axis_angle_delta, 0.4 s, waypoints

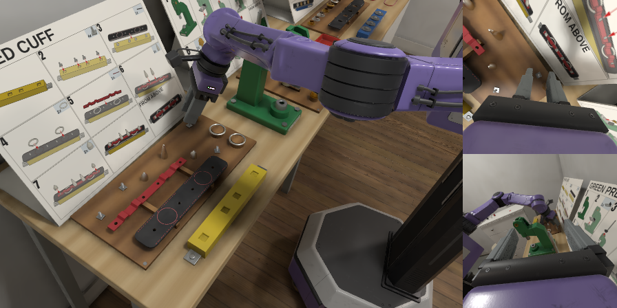R 563 -84 276, 2 100 -7, 98 -3 -22, 94. L 612 292 49, 27 20 -94, 60 -80 0, 30. Camera 303 858 574, 23 -67 -71, -91 -41 10

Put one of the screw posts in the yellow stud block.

right position: 0.0 0.0 0.0
left position: 0.5 0.4 -1.8; gripper: 2.1
